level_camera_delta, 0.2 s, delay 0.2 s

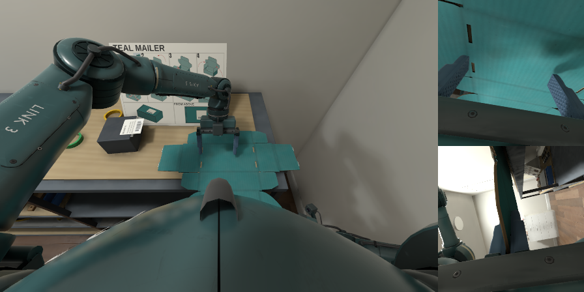R 129 494 133, -93 0 38, -1 100 -1, 2. L -5 465 345, -1 91 -41, 100 1 0, 110. Base. Head 0 52. Camera 507, 0 79 62, 100 0 0

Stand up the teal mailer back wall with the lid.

R501500500500500500524 L500527500
